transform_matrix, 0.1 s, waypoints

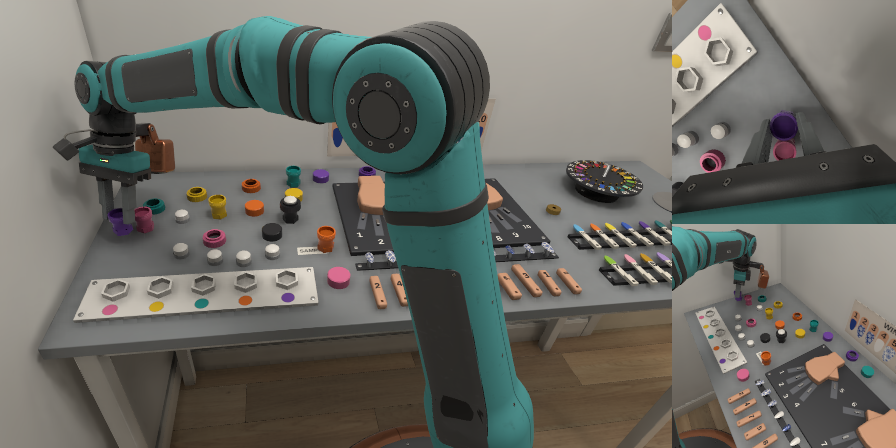R 386 663 63, -25 5 -97, 20 98 0, 34. Camera -226 234 527, 81 3 -59, 8 -100 5
matrix: -0.946 0.201 -0.255 0.386 0.193 0.980 0.055 0.663 0.261 0.002 -0.965 0.063; gripper: 0.034

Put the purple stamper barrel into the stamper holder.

matrix: -0.943 0.213 -0.256 0.369 0.206 0.977 0.053 0.593 0.261 -0.003 -0.965 0.101; gripper: 0.024
